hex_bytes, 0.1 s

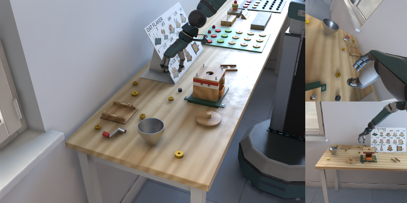R 59 710 1331, 0 100 0, -94 0 -35, 37, tips 15 21 125, 21 73 125, 4 73 126. Base. Camera 849, -3 54 84, 100 5 0

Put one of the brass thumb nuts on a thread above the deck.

8008008008008008009BA80080080080080080080080080089B8007FD
